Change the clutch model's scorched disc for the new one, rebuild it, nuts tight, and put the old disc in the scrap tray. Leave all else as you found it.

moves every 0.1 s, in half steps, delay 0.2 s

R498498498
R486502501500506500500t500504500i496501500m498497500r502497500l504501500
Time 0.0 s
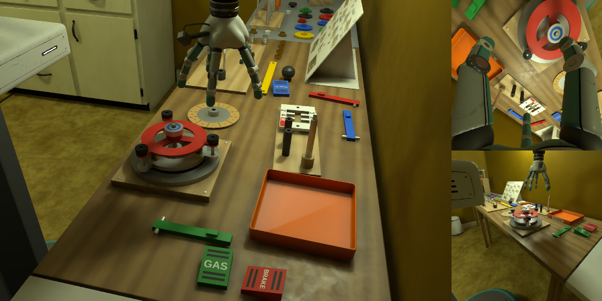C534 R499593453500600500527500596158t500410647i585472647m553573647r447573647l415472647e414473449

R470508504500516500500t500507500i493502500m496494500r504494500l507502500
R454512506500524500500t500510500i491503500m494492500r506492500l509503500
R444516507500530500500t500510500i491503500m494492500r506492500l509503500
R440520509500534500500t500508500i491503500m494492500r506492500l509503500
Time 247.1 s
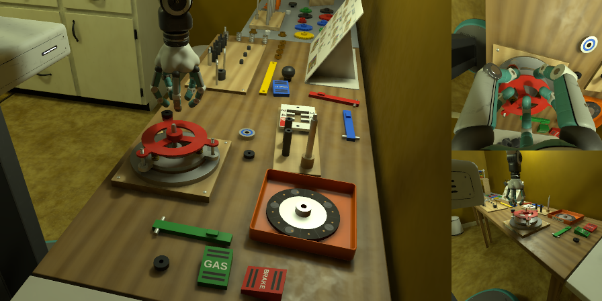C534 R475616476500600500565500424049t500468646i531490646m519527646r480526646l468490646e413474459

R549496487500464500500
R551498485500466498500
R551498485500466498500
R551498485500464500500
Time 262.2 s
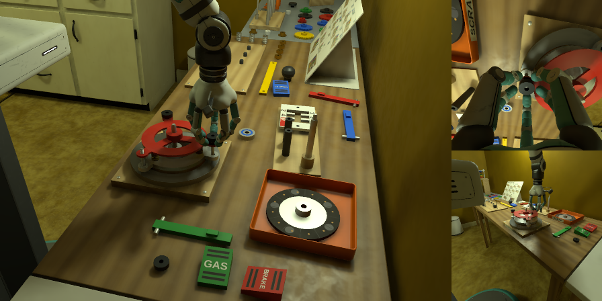C534 R494626450500600500425500566036t500474647i525492647m515521647r485521646l475492647e428485448

R498498498500424500500
R498498498500466500500
hold
hold
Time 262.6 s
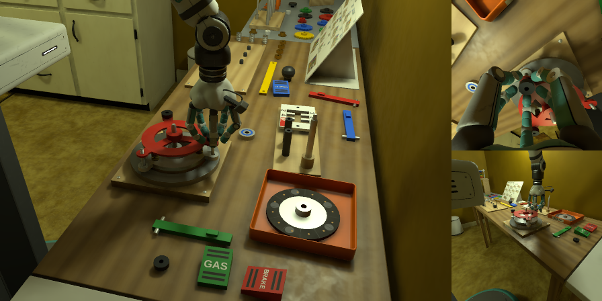C534 R494626450500600500402500519036t500474647i525492647m515521647r485521646l475492647e428485448

Rt500503500i497501500m499498500r501499500l502501500
R496498498500504500500t500506500i494502500m497496500r502496500l505502500
R496498498500506500500l505502500
R498498498502514500500t500505500i495501499m497496500r502496500l505502500
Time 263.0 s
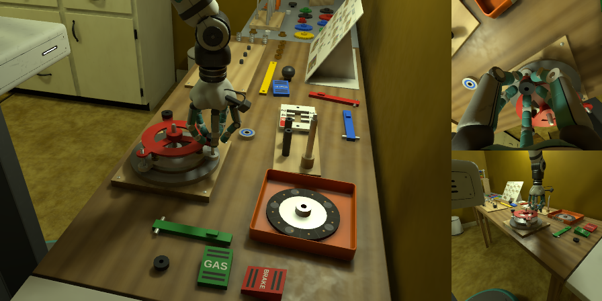C534 R494626450500600500402500519032t500477647i522493647m514520647r486520646l477492647e428485448

R498498500502548500500t500501500i498500499m497496500r503496500l501500500
R498498500500584500500t500503499i495501498m498498499r502498499l504501498
R498498498500600500500t500507497i490504495m495494496r505494496l510502495
R498498498500604500500t500511494i484507492m492490492r507489493l515503492
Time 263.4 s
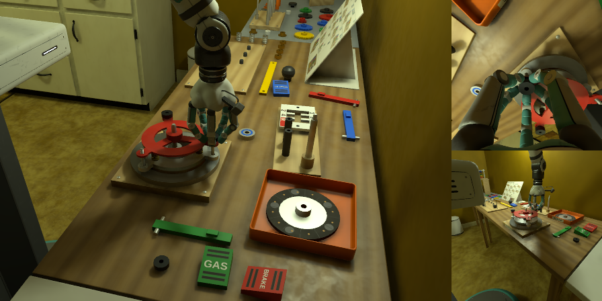C534 R494626450500600500415500552026t500479647i520493647m512516647r487517647l479494647e428485448

R498498498500604500500t500511494i484507491m491488492r508488492l516503491
R498498500500604500500m491489492
R498496500500604500500l516502492
R498496498502604500500
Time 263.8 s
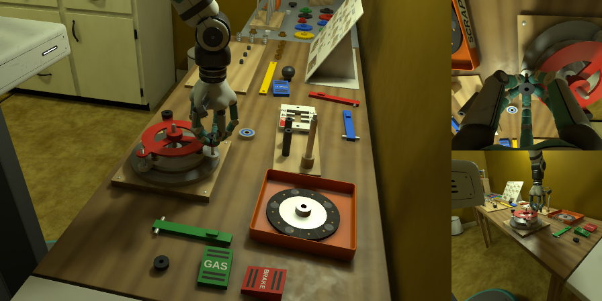C534 R494626450500600500487500599023t500481646i519494647m512516646r488516646l481495646e428485448

R498496498502604500500
R498496498500604500500
R498496498500604500500
R498496498500604500500
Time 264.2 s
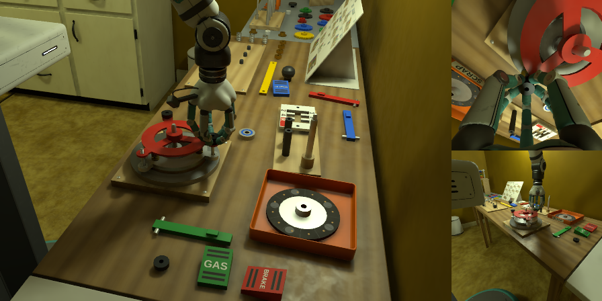C534 R494626450500600500562500579023t500481646i519494647m512516646r488516646l481495646e428485448

R500496498500604500500
R500496498500604500500l516501493
R498496498500604498500
R498496498500604498500
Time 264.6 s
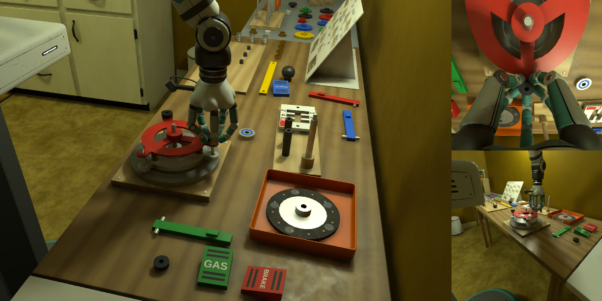C534 R494626450500600500598500521023t500481646i519494647m512516646r488516646l481495646e428485448

R498496498500604500500
R498496496500604500500
R498496496500604500500
R498496496500604500500
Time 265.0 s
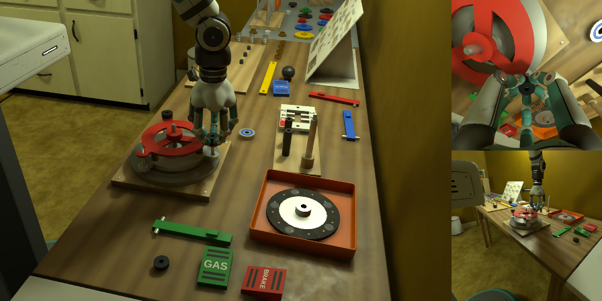C534 R494626450500600500583500445023t500481646i519494647m512516646r488516646l481494647e428485448

R498496496500604498500
R498496496500604498500r509490493l516501492
R496496498500604500500
R496496498500604500500
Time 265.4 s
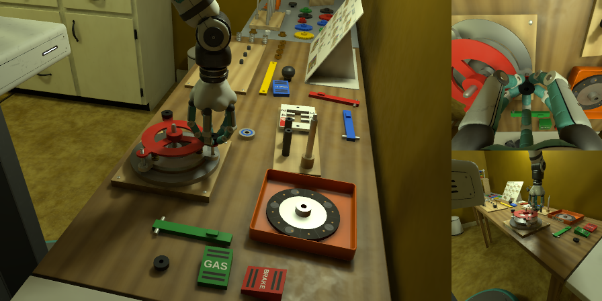C534 R494626450500600500519500402023t500481646i519494647m512515646r488516646l481494647e428485448

R496496498500604500500
R496496498500604500500
R496496498500604500500
R496496498500604500500
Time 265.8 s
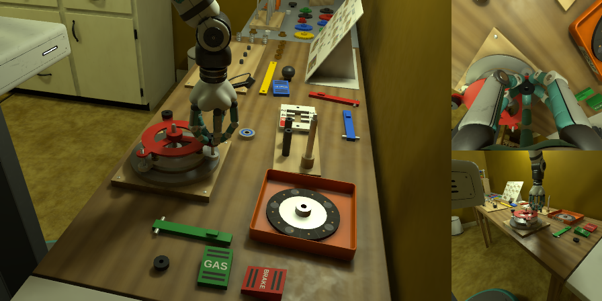C534 R494626450500600500443500418023t500481646i519494647m512515646r488516646l481494647e428485448

R496496498500604500500
R496496498500576500500m491490493l516500491
R496496498500534500500
hold
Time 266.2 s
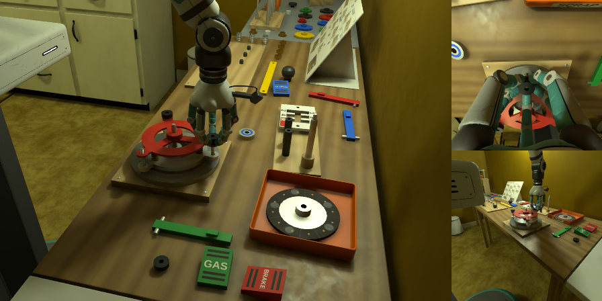C534 R494626450500600500403500477023t500481646i519494647m512516646r488516646l481494647e428485448

hold
R498496498500498500500t500507496i489505494m494493495r506493495l512500494
R496496498500496500500t500502499i497501499m498498499r502498499l503500499
R496496498500494500500t500499500i501500500m501500500r500501500l499500500
R498496498500486500500m501501500
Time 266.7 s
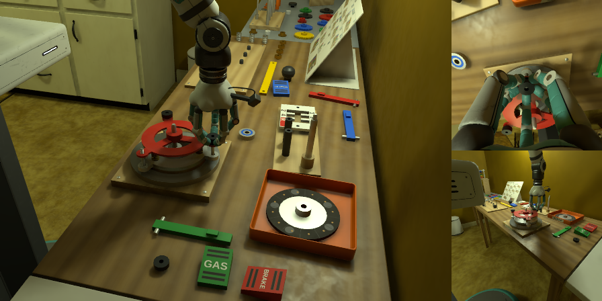C534 R494626450500600500402500478024t500481646i519494647m511516646r487516646l480494646e428485448

R498498500500450500500r500501500
R498498500500414500500t500500499i501500500m501501500l500500499
R498498498500400500500t500497500i503499500m502503500r499503500l497499500
R498498498500396500500t500496500i504498500m503503500r498503500l496499500
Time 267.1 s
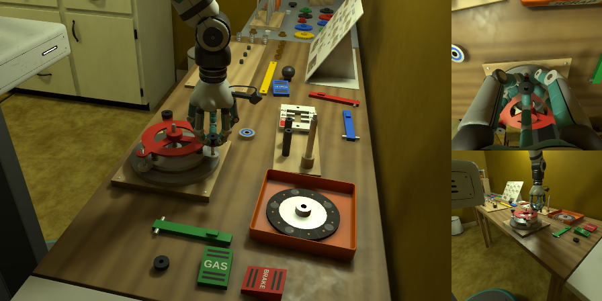C534 R494626450500600500417500444028t500478647i521494647m513518646r486518646l479493646e428485448

R498498498500396500500t500497500r499502500
R498498498500396500500t500498500m501501500
R498498498500396498500
R498498500500396498500
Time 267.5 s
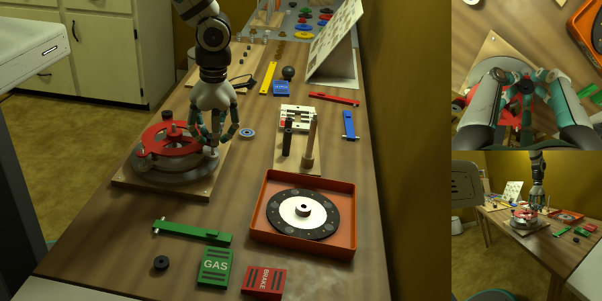C534 R494626450500600500472500404035t500475647i524492647m515520646r485520646l476492646e428485448

R496498500500398500500m500501500
R496498498500398502500r500501500
R498498498500396500500
R498498498500396500500
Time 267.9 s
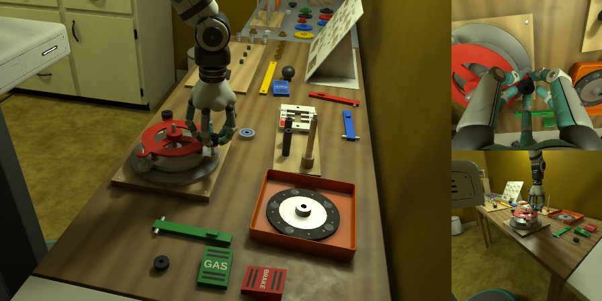C534 R494626450500600500549500413035t500474647i524492647m515521646r485520646l475492647e428485448

R498498498500396500500
R498498498500396500500
R498498498500396500500
R498498500500396500500
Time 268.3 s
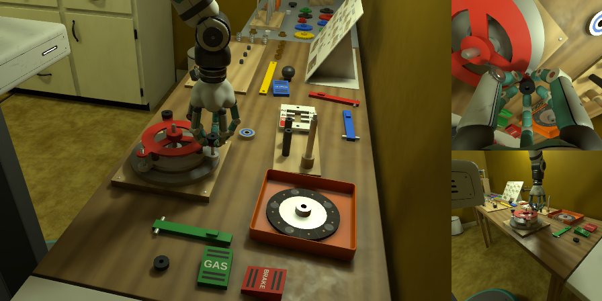C534 R494626450500600500596500474036t500474647i524492647m515521646r485521646l475492647e428485448

R498498500500396500500
R498498498500396500500
R498498498500396500500
R498498498500398500500
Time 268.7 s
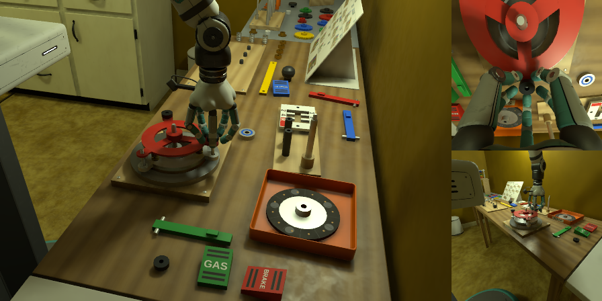C534 R494626450500600500581500559036t500474647i524492647m515521646r485521646l475492647e428485448

R498496500500398500500
R498496500500396498500
R498498498500396498500
R498498498500396500500
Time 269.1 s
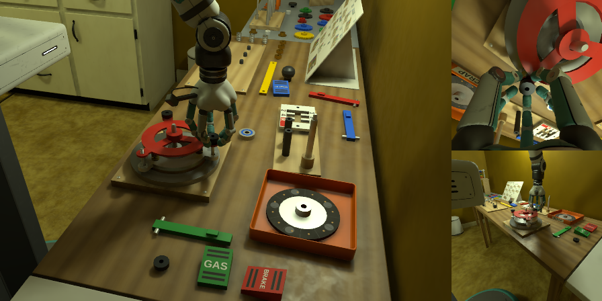C534 R494626450500600500525500597036t500474647i524492647m515521646r485521646l475492647e428485448

R498498498500396500500
R498498498500396500500
R496498498500396500500
R496498500500396500500
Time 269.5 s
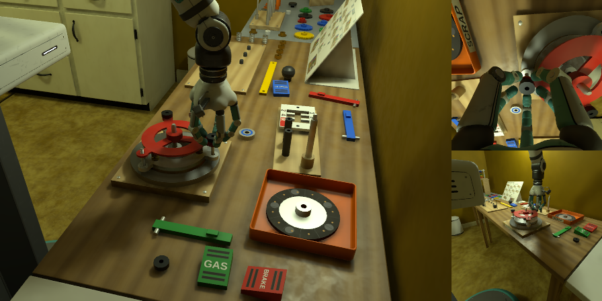C534 R494626450500600500448500585036t500474647i524492647m515521646r485521646l475492647e428485448

R498498500500398498500
R498498498500424498500
R498498498500466500500
hold
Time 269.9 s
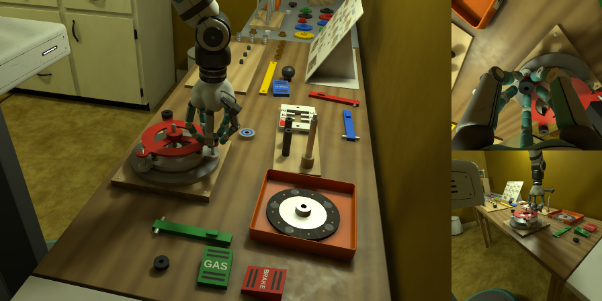C534 R494626450500600500403500526036t500474647i524492647m515521646r485521646l475492647e428485448

hold
Rt500503500i497501499m499499500r500499500l502500500
R498498498500502500500t500505500i494502499m498496500r502496500l505501500
R498498498500506500500t500505500
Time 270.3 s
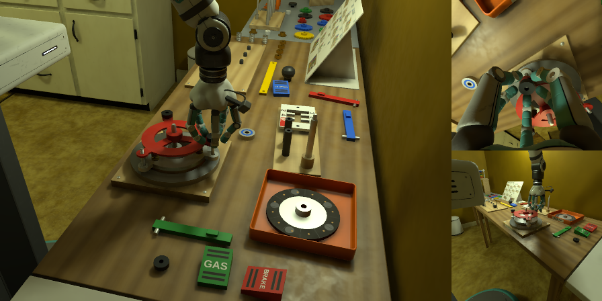C534 R494626450500600500402500518035t500475647i524492647m515521646r485521646l476492647e428485448

R498498498500514500500t500505500i495502500m497496500r503496500l505502500
R498498498500548500500t500501500m497496500r503496500l504502500
R496498498500586500500t500503498i497501498m498498498r502497498l503501498
R496498498500602500500t500507496i492503495m495494495r504492495l509502495
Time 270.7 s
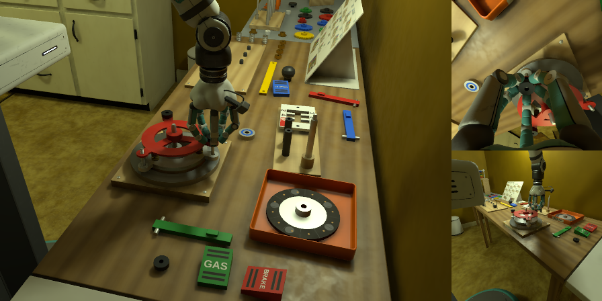C534 R494626450500600500406500535027t500479647i519494647m513517647r488518647l480494647e428485448

R498498500500604500500t500511494i487505492m492490493r507488492l514503492
R498498500500604500500t500511494i487506492m492489493r508487492l515503492
R498496498500604498500r507488493
R498496498500604498500i488506493m493490494
